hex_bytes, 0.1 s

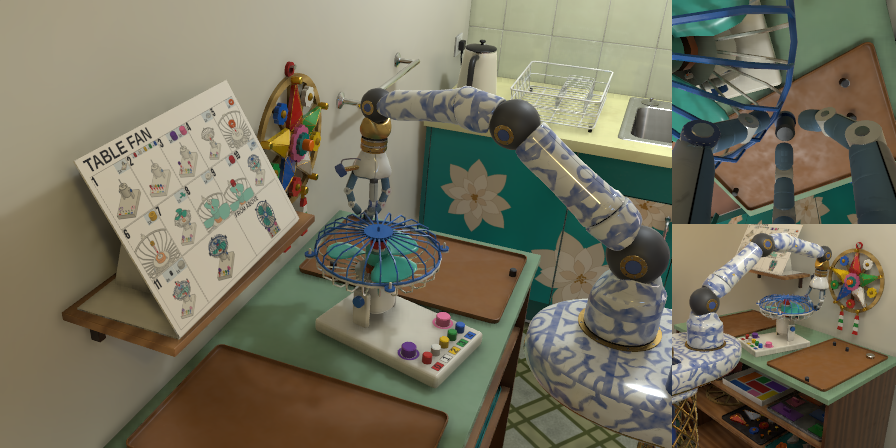R 91 784 1523, -4 100 -7, -11 6 99, 30, tips 0 -23 147, 20 12 146, -20 12 146. Base. Camera 1007, 1 47 88, 100 -2 0

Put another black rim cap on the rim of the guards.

7F87FB7C3800800800C90800800800800800800800800800800800800
